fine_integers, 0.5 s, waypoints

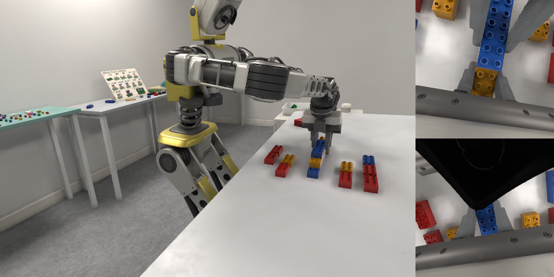R 435 7 57, 1 26 -96, 100 -6 0, 31. L 437 50 20, -3 -55 -84, -100 6 0, 31. Base. Camera 476 -887 373, -45 84 -31, 89 45 -7
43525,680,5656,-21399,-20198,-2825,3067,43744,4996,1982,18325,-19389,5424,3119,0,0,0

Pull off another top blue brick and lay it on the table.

43151,642,5867,-21989,-21132,-4777,0,43686,4983,2009,18292,-19391,5416,32,0,0,3
